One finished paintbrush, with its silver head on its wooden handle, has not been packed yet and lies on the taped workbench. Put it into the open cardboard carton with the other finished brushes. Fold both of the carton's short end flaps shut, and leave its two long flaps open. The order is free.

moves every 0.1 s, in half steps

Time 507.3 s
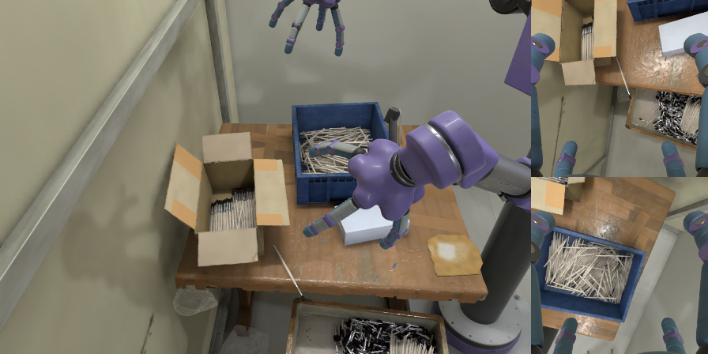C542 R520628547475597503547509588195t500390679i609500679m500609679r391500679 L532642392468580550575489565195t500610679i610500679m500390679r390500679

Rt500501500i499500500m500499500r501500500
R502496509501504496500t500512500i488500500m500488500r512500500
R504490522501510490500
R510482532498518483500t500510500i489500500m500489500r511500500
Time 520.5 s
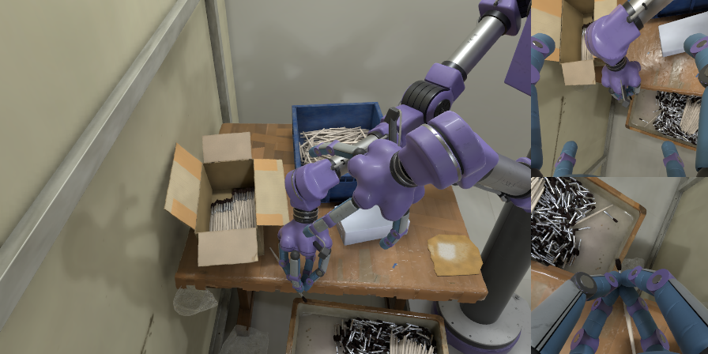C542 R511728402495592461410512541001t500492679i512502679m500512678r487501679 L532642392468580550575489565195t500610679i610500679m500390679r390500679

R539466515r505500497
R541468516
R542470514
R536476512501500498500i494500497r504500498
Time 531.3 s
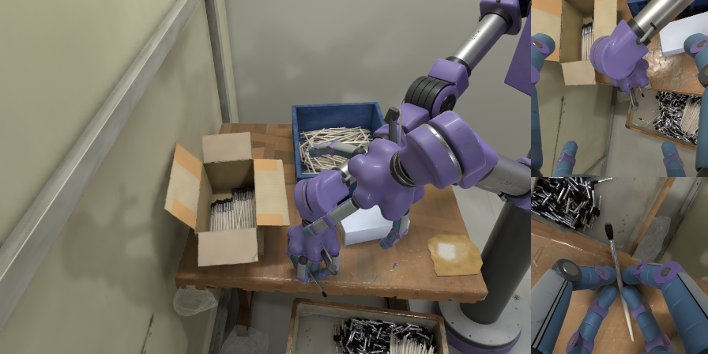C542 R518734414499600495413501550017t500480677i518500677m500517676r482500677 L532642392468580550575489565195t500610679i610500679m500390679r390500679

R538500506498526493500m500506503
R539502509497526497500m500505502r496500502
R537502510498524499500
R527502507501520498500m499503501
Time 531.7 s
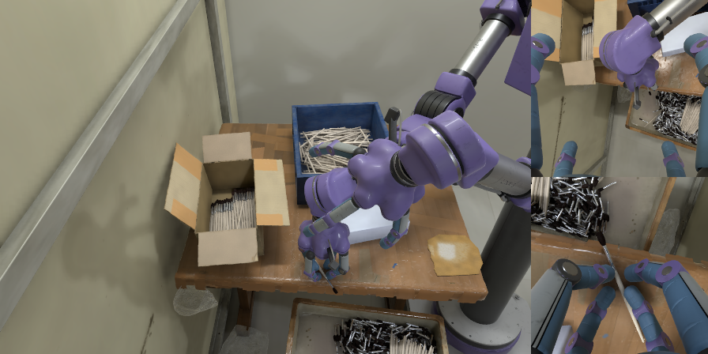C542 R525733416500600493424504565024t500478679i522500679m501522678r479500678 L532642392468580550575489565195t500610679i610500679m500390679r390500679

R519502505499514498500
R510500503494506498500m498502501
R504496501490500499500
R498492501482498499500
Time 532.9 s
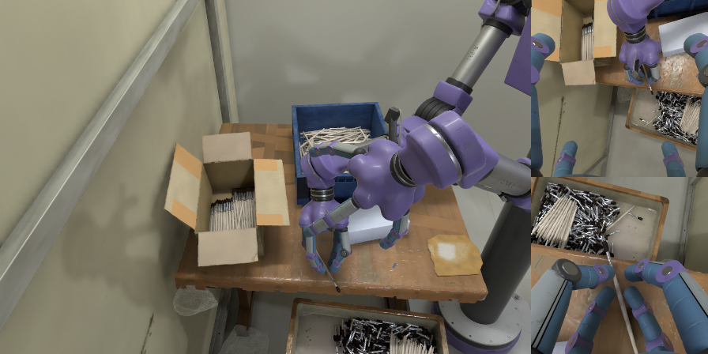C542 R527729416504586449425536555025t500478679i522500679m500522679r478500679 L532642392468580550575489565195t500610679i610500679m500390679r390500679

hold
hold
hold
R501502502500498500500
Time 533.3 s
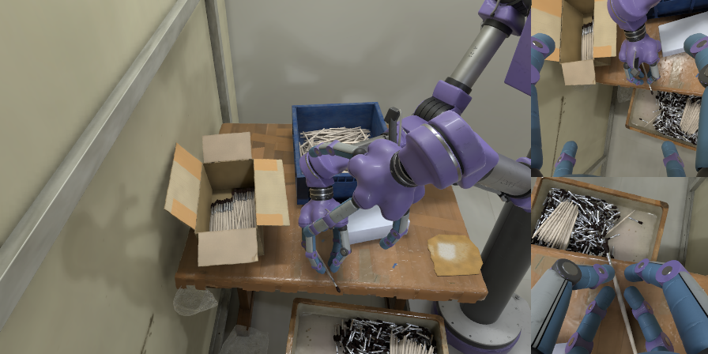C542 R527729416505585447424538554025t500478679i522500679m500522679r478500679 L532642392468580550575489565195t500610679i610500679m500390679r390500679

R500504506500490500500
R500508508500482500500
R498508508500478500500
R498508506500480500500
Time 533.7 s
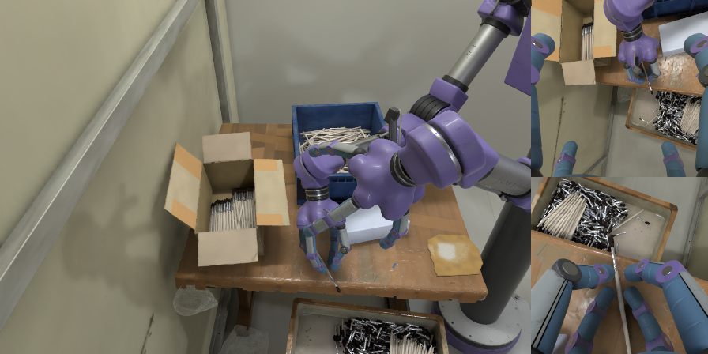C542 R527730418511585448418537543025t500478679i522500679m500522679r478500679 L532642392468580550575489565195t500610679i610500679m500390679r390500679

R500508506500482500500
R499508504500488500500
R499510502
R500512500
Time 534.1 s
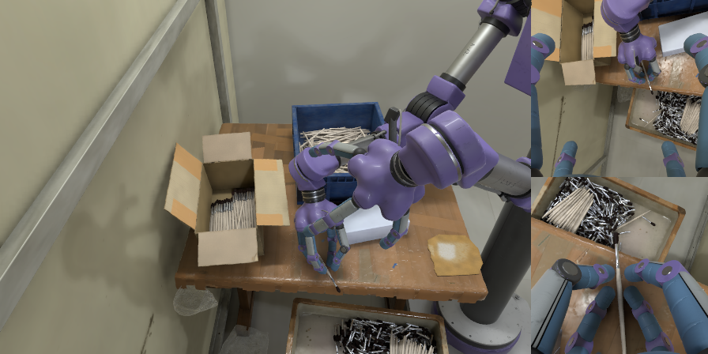C542 R527732419515585449415538537023t500478679i522500679m501521678r479499678 L532642392468580550575489565195t500610679i610500679m500390679r390500679

R500500500
hold
Rm499502501r498501501
Rr499501500
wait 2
R500502500t500502500i498500500m499498500r501500500
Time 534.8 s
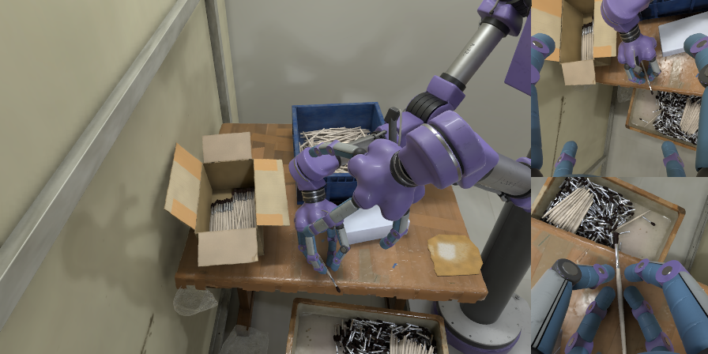C542 R527732419515585449415538538024t500478679i522500679m500521679r478500678 L532642392468580550575489565195t500610679i610500679m500390679r390500679

R500506500t500505500i495500500m500495500r504500500
hold
R502506501t500505500i495500500m500496500r503500501
R502506501t500505500i494500500m499496501r503500501
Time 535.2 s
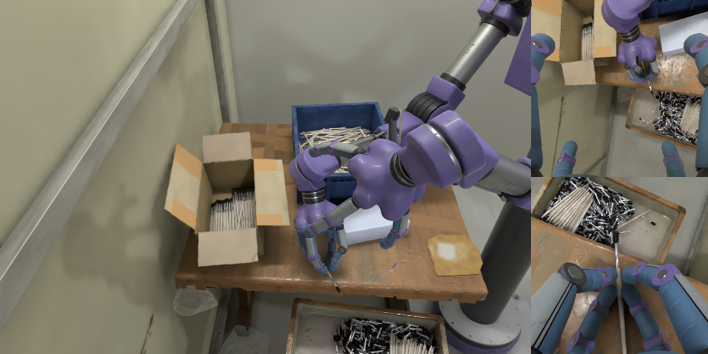C542 R527733419515585449415537538012t500483679i517500679m501515678r484499678 L532642392468580550575489565195t500610679i610500679m500390679r390500679

Rt500505500i495500500m499496501r503500501
R500504500t500505500i494500500m499496501r503501501
Rt500505500i494500499m499495500r504501501
Rt500505500i493500499m499495500r504501500
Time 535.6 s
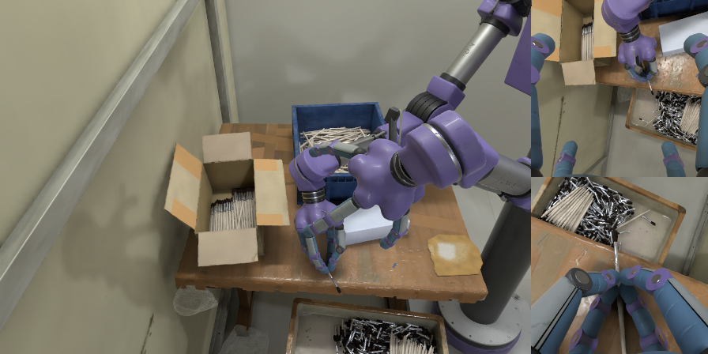C542 R527733419515585449415537538003t500488680i513500680m501511680r487499679 L532642392468580550575489565195t500610679i610500679m500390679r390500679

Rt500506499i493500498m499494499r505501500
Ri493500498m499495499r506501499
Rr507501499
R502502499t500507496i490500495m499492496r506501496
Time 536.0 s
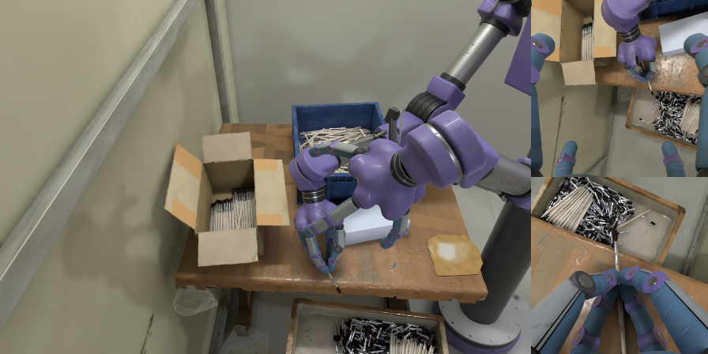C542 R527732419515585449415537538002t500489681i512499682m501510681r488499681 L532642392468580550575489565195t500610679i610500679m500390679r390500679

R502498499t500508496i489501495m499491496r507501496
R501490498m499491495
R501480498i490500495r507501497
R500470500r507501496
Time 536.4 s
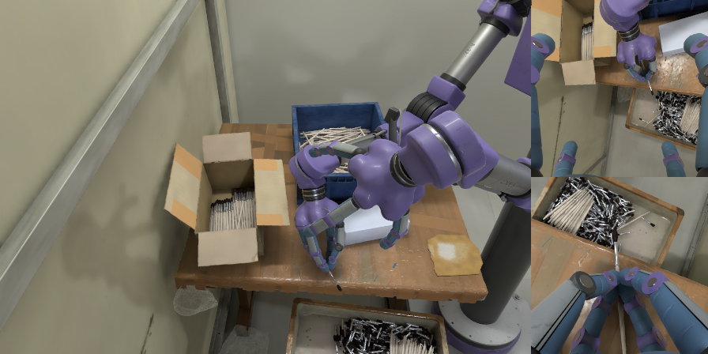C542 R527729419515585449415538538000t500490681i512500682m500510681r488500680 L532642392468580550575489565195t500610679i610500679m500390679r390500679

R500464500r507500496
R500460500i491500495
R500460500t500506497m499492496
R500468500t500506496i491501495
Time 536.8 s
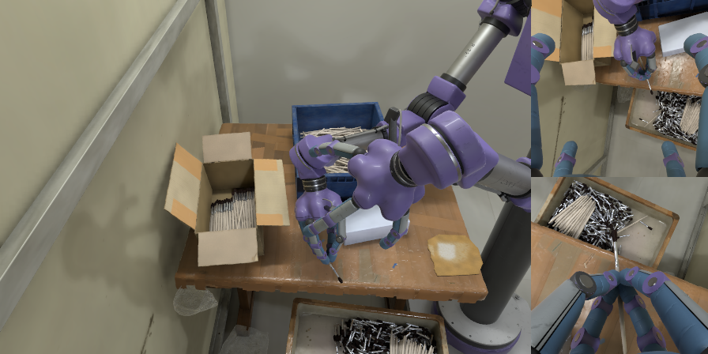C542 R527721419514585449415537538000t500490681i512500681m500510681r488500680 L532642392468580550575489565195t500610679i610500679m500390679r390500679

R500476500
Ri492501495r507500496
R498496499t500505497m499493495r506500496
hold
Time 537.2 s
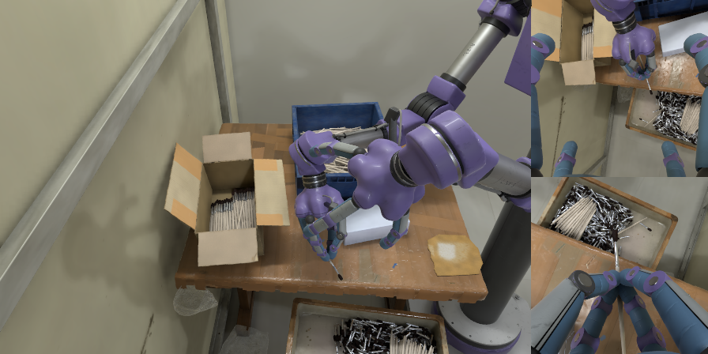C542 R527719419515585449415538538001t500490680i512500681m500510680r487500680 L532642392468580550575489565195t500610679i610500679m500390679r390500679

hold
hold
Rm498493496
Ri493501496
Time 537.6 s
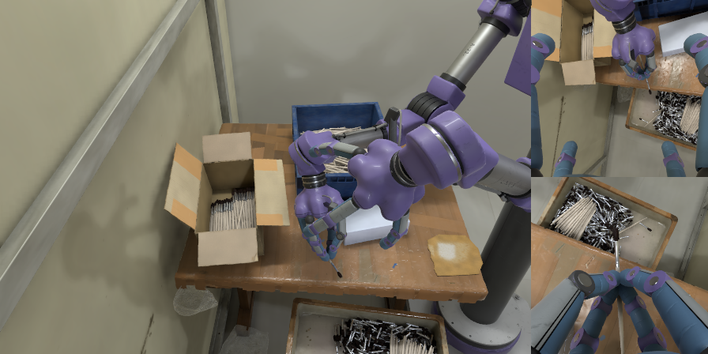C542 R527719419515585449415538538001t500490680i511500681m499511680r487500680 L532642392468580550575489565195t500610679i610500679m500390679r390500679

R501486502504502501500
R500460506510504503500
R494432513516508509500t500504497
R481412524521514514500
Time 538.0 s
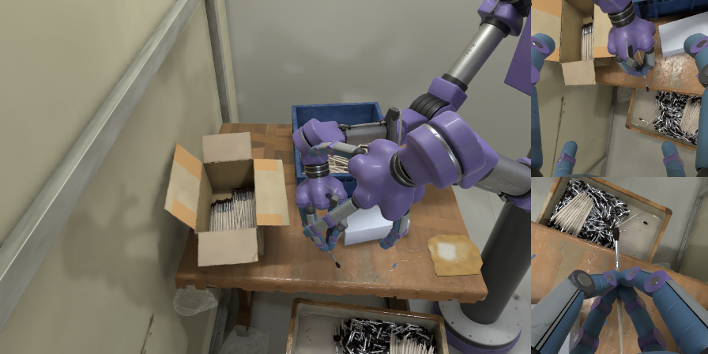C542 R526709421509589456416530544001t500490679i512501680m499511680r487500680 L532642392468580550575489565195t500610679i610500679m500390679r390500679

R464406534522518517500i493501496
R445414541519518520500
R430430543515514521500
R417442544511512520500
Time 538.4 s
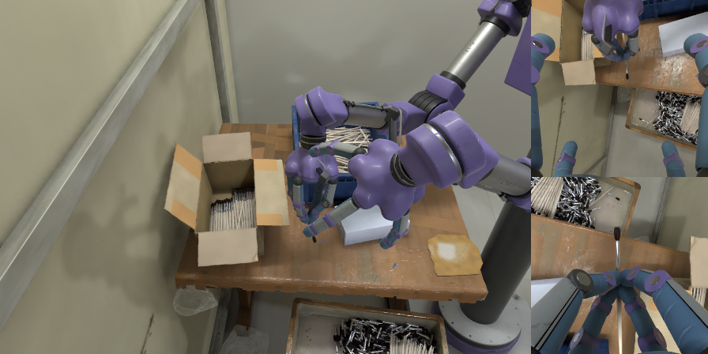C542 R513692430491594467419512557001t500490679i512501680m499510680r487499680 L532642392468580550575489565195t500610679i610500679m500390679r390500679

R407458545507508519500
R403470544505504518500i494501496m498494496
R400480545503502518500
R398488547503500519500r506500497
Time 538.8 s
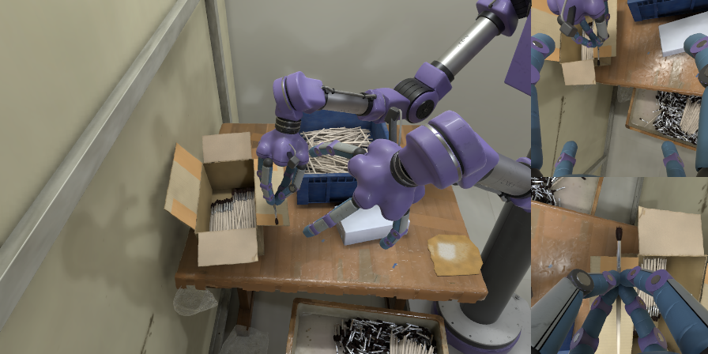C542 R492686440479593471420500560001t500490679i512501680m499511679r487500679 L532642392468580550575489565195t500610679i610500679m500390679r390500679

R399494551503498519500
R400498553503496519500
R404502556503496519500r505500497
R406508561503498518500t500504498
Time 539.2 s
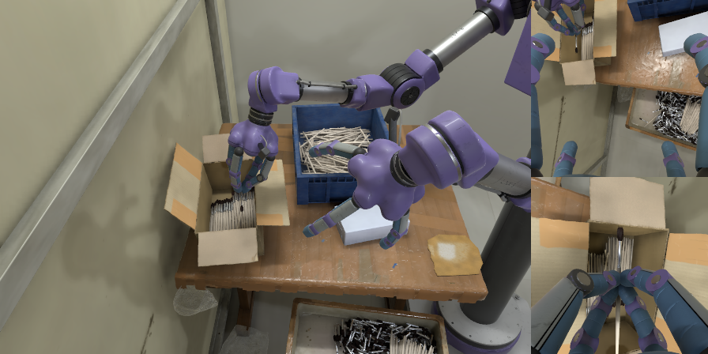C542 R471686452468591473419489558001t500490679i512501680m499511679r487499679 L532642392468580550575489565195t500610679i610500679m500390679r390500679

R415518560503498518500i494501497
R427528553506496516500
R446546539507496512500
R462566527506498508500
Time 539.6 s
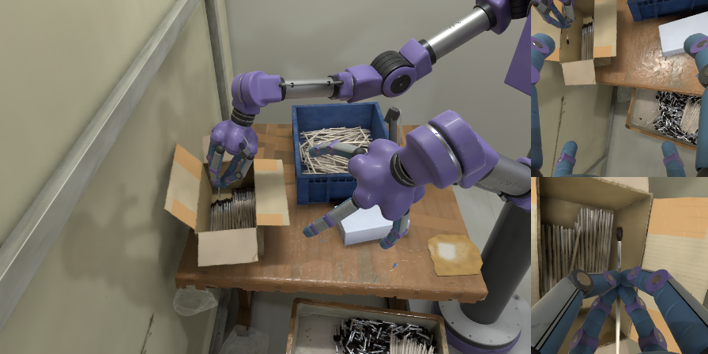C542 R456693462461589476419480555001t500490679i512501680m499511679r487499679 L532642392468580550575489565195t500610679i610500679m500390679r390500679

R479584515505498505500m498494497
R492592506t500503497
R502588501
R502572499
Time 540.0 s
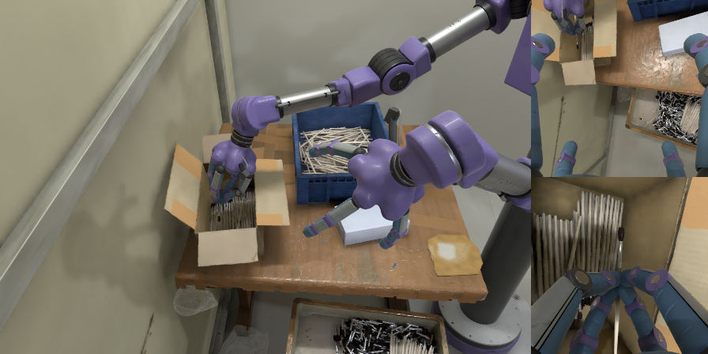C542 R454711463460589477419478554002t500489678i512501680m499511679r487499679 L532642392468580550575489565195t500610679i610500679m500390679r390500679

R501554498
R501538498t500504498
R502528499
R502522501
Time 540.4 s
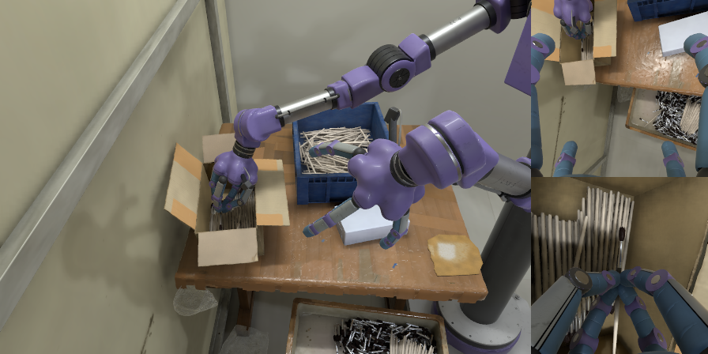C542 R455718463460588477419477554002t500489678i512501680m499511679r487499679 L532642392468580550575489565195t500610679i610500679m500390679r390500679

R500512500
hold
R500502500
hold
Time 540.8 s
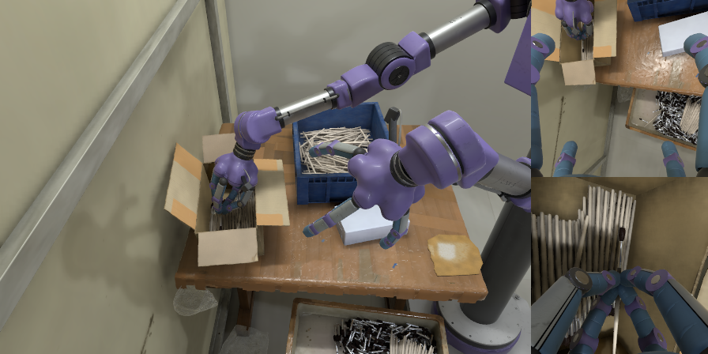C542 R454719463460588477419477554002t500489678i512501680m499511679r487499679 L532642392468580550575489565195t500610679i610500679m500390679r390500679

hold
Rr505500497
Rt500500499i499501498m498498498r501500498
Rt500492500i507501499m498506499r495500499
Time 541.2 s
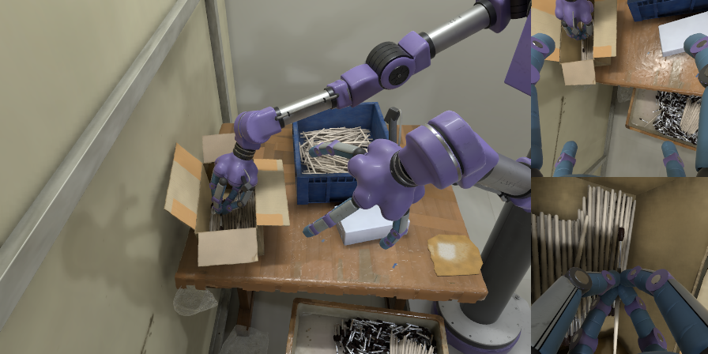C542 R454719463460588477419477554002t500489678i512501679m498511679r486499679 L532642392468580550575489565195t500610679i610500679m500390679r390500679

Rt500488500i512501500m498512500r491500500
Rt500489500m499512500r491501500
Rt500494500i507500501m500508501r494501501
R500498500t500499500i502499500m501503500r498501500
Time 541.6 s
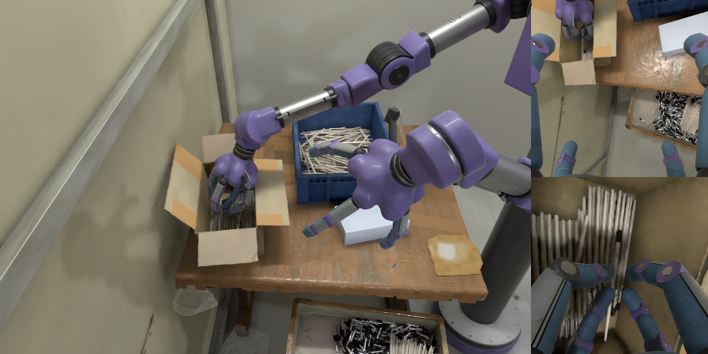C542 R454719463460588477419477554025t500477678i523502679m497522679r478500679 L532642392468580550575489565195t500610679i610500679m500390679r390500679

R501490498i499499500m501500500r501500500
R501480498t500502500m502499500
R500454500
R499428502i499500500r501500500
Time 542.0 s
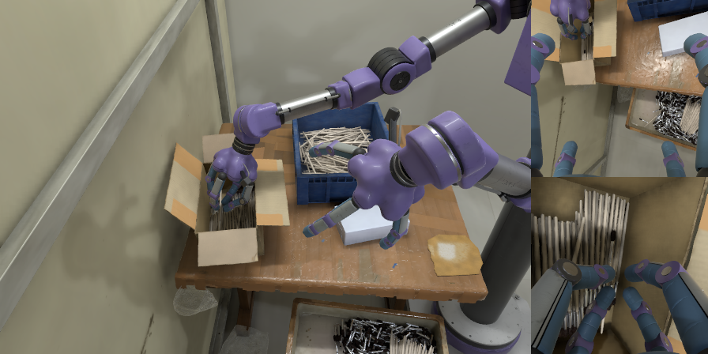C542 R454712463459588477419477554023t500479678i522501679m499521679r479500679 L532642392468580550575489565195t500610679i610500679m500390679r390500679

R500410500m501499500
R500408500i499499500
R500420500t500501501r501500500
R500440500i498499500m501499500
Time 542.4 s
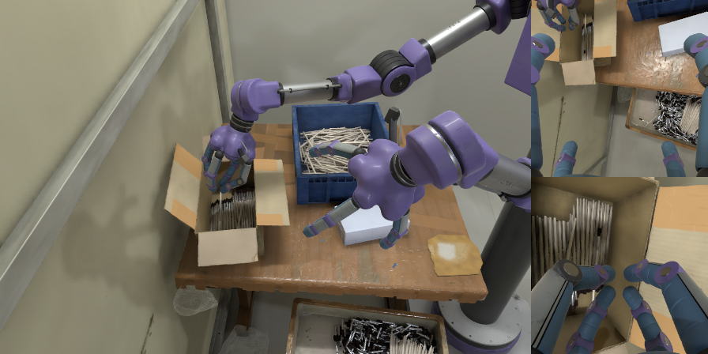C542 R455695463459588477419477554022t500479679i521500679m499521679r479500679 L532642392468580550575489565195t500610679i610500679m500390679r390500679

R500468500
hold
R500500500
hold
hold
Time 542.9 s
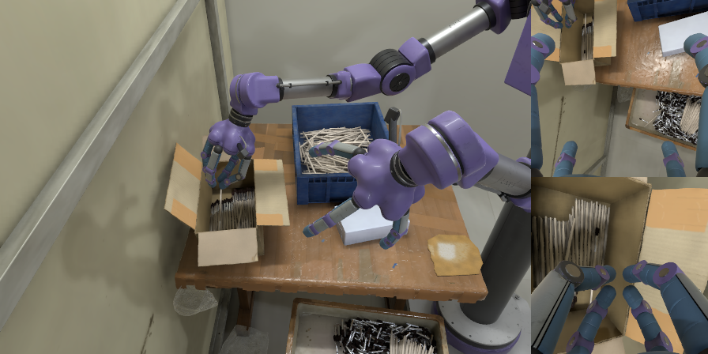C542 R455692463460588477419477554020t500480679i519500679m500520679r480500679 L532642392468580550575489565195t500610679i610500679m500390679r390500679

R496488522t500489500i512500500m500511500r489500500
R493476548499500498500t500479499i524500499m500523500r477500500
R493464571t500466500i532500500m500533500r466500500
R494458581499498496500t500466500i534500501m500534501r462500501
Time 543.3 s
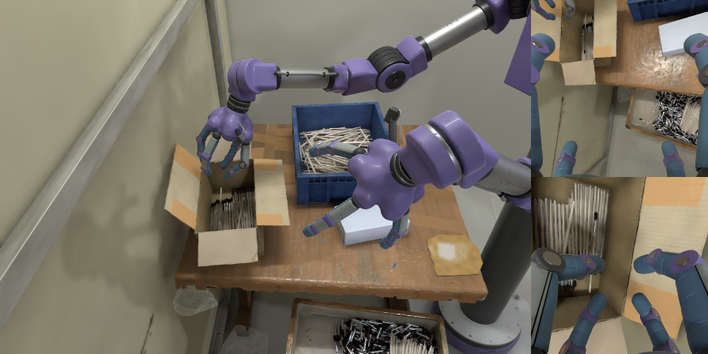C542 R454686474460589476419478554070t500454679i543500679m500544679r456500679 L532642392468580550575489565195t500610679i610500679m500390679r390500679

R497458586t500465500i540500500m500539500r461500500
R500460589499498498500t500475500
R507466589
R510468590498498499500
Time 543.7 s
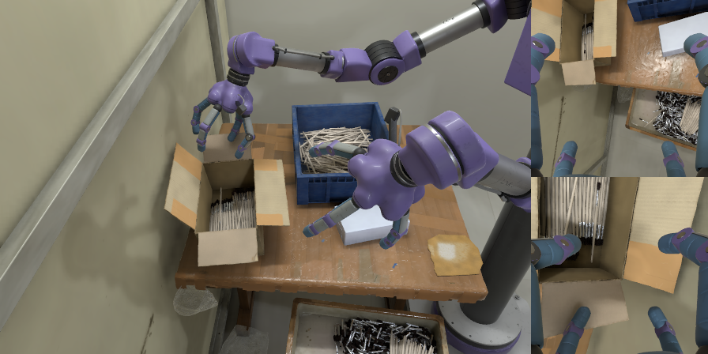C542 R454678493462589475418480553132t500424679i577500679m500576679r424500679 L532642392468580551575489565195t500610679i610500679m500390679r390500679

R519480590i502500500m500503500
R528490588498500501500
R537510570493500502500
R540526550487500501500
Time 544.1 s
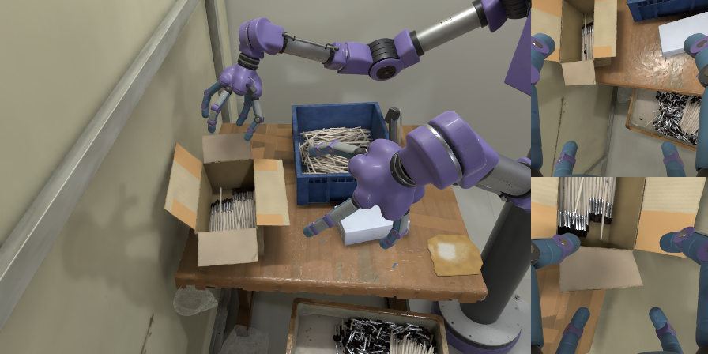C542 R461677509460587472418480554135t500423679i578500679m500578679r423500679 L532642392468580551575489565195t500610679i610500679m500390679r390500679

R541542526479500500500
R537546508473502499500
R528540495469502498500
R513526491467500499500
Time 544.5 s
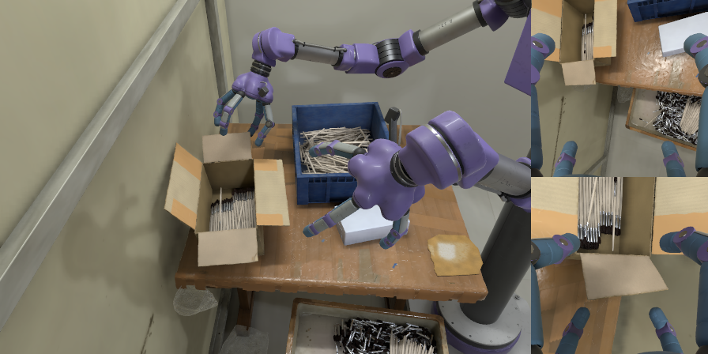C542 R468685510460581456419491557135t500423679i578500679m500578679r423500679 L532642392468580551575489565195t500610679i610500679m500390679r390500679

R500512492471500498500
R490498491478502498500
R479484480485502500500
R471474471
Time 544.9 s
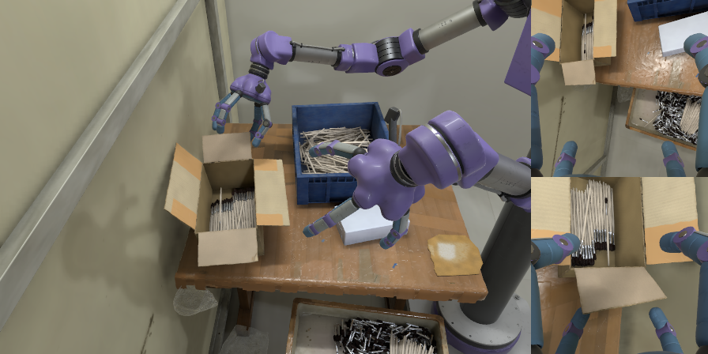C542 R465684506460574445419500559135t500423679i578500679m500578679r423500679 L532642392468580550575489565195t500610679i610500679m500390679r390500679

R479460457500500500500
R493452442502500499500
R501456430504500499500
R501470421505498497500
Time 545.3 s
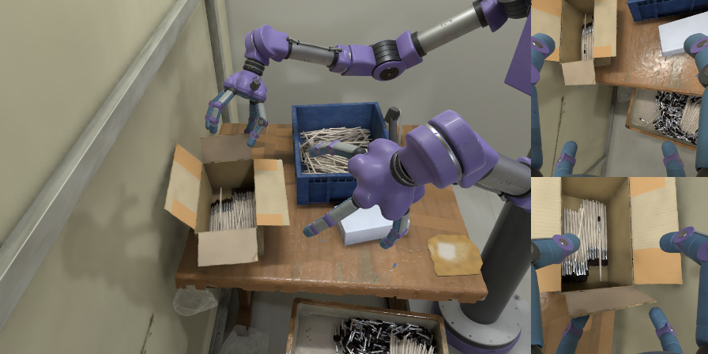C542 R463675494461575446419499558135t500423679i578500679m500578679r422500679 L532642392468580550575489565195t500610679i610500679m500390679r390500679

R498492416
R498512416502500499500
R498536423502500499500
R497548435502498499500
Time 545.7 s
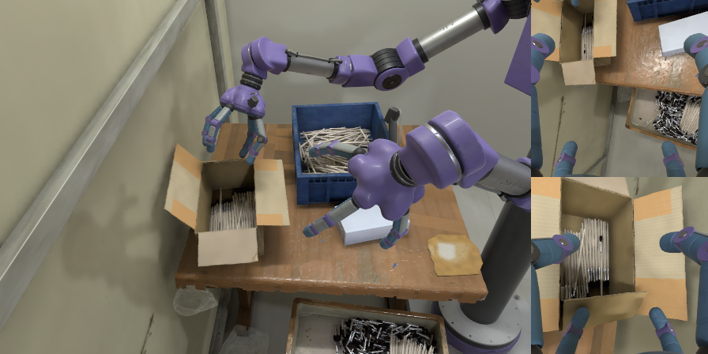C542 R463679477463577448418500557135t500423679i578500679m500578679r422500679 L532642392468580550575489565195t500610679i610500679m500390679r390500679

R496548453502500499500
R497540472502500499500
R500530485
R500520492
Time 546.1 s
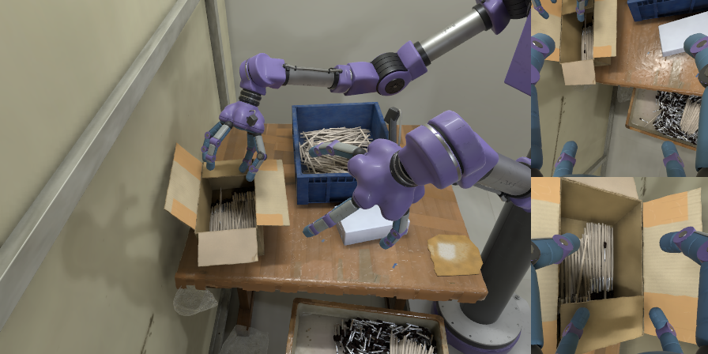C542 R462687471464578448418500557135t500423679i578500679m500578679r422500679 L532642392468580550575489565195t500610679i610500679m500390679r390500679

R499516498
R498510499
R500504500
R500502500
R500502500
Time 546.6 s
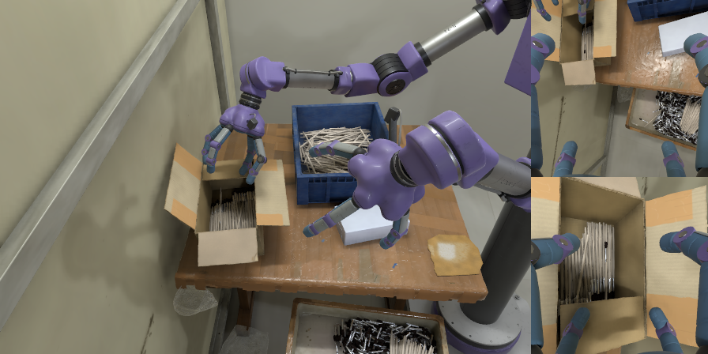C542 R462689471464578449418500557135t500423679i578500679m500578679r423500678 L532642392468580550575489565195t500610679i610500679m500390679r390500679

hold
Rr499501501
R501488498
R500464494500504500500
R501442480498510501500
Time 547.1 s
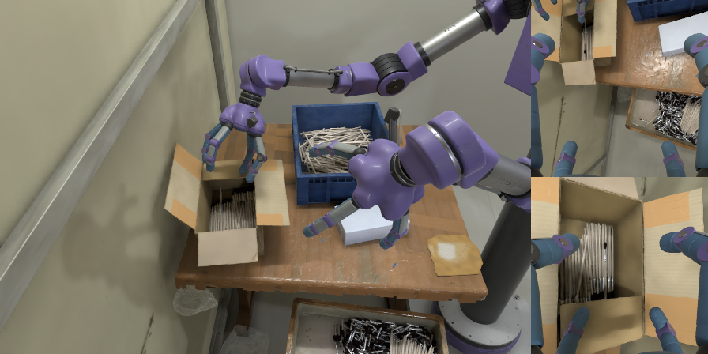C542 R462686470463578449419500558135t500423679i578500679m500578679r422500679 L532642392468580550575489565195t500610679i610500679m500390679r390500679

R507436460495516503500
R515444438493520504500
R529460417489522503500
R543480406484522504500
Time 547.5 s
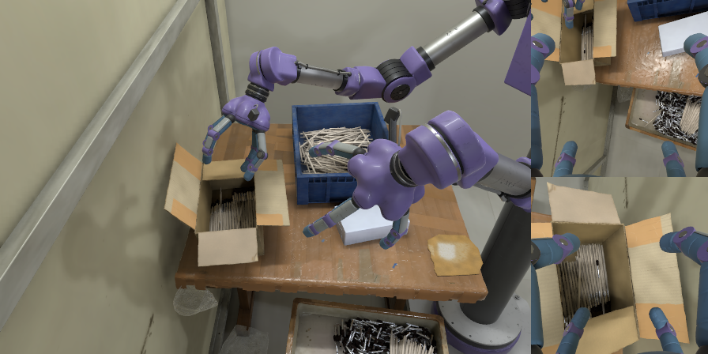C542 R465674458455574451427502569135t500423679i578500679m500578679r422500679 L532642392468580550575489565195t500610679i610500679m500390679r390500679

R550498402482520503500
R554512403483518502500
R557524406483518502500
R558536410481518503500
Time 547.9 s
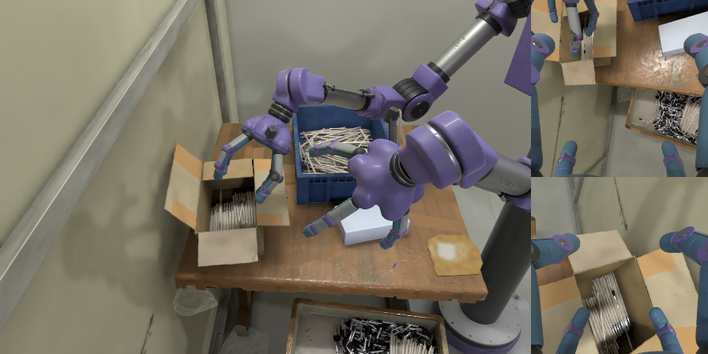C542 R476675438446567449438510578135t500423679i578500679m500578679r422500679 L532642392468580550575489565195t500610679i610500679m500390679r390500679

R557546414478518504500
R548554422479520509500
R539562434480522511500
R525562449481522516500
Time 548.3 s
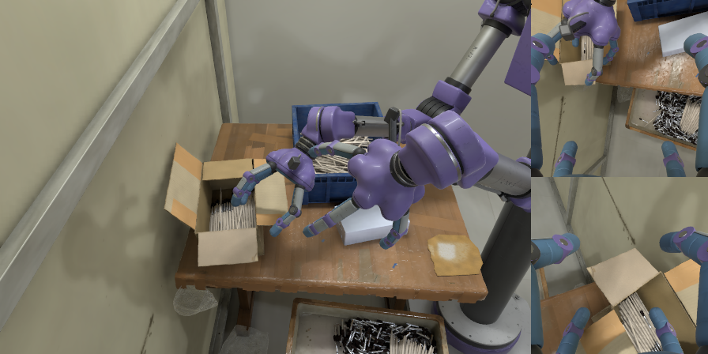C542 R486686421435556448450519584135t500423679i578500679m500578679r422500679 L532642392468580550575489565195t500610679i610500679m500390679r390500679

R507560467486520521500
R493550481491518525500
R481540493495512526500
R468526497497508520500
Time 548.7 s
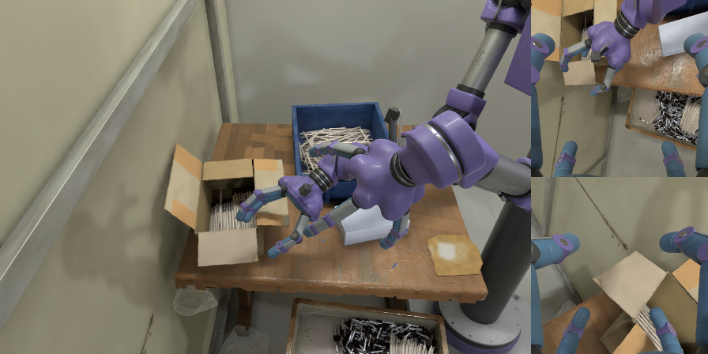C542 R485696416422541453457519588135t500423679i578500679m500578679r422500679 L532642392468580550575489565195t500610679i610500679m500390679r390500679

R452514499498504514500
R447500498500502508500
R449494496501502502500
R459474491505506497500
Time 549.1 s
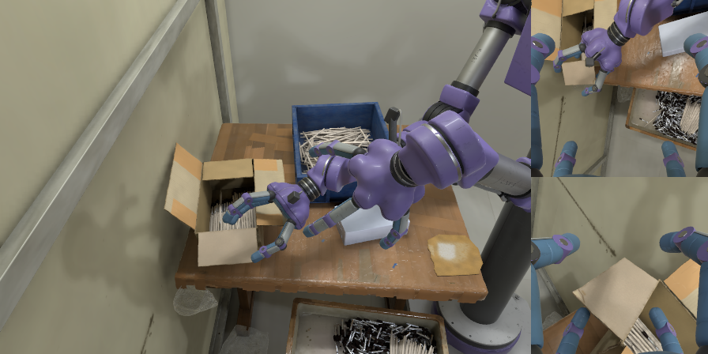C542 R474697415418535455458516589135t500423679i578500679m500578679r422500679 L532642392468580550575489565195t500610679i610500679m500390679r390500679

R474450482508512494500
R486434482510518492500
R489432493513524491500r500499499
R490436508513526489500r501499499
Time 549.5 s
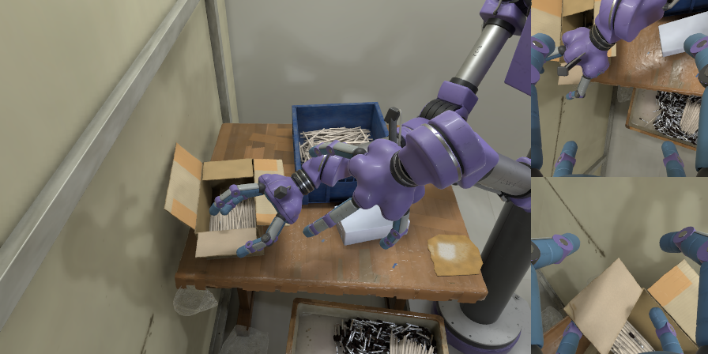C542 R470685413415542468470512595135t500423679i578500679m500578679r422501679 L532642392468580550575489565195t500610679i610500679m500390679r390500679

R488440522513526489500
R487448534511526489500
R485458546511526489500
R485470556510526486500
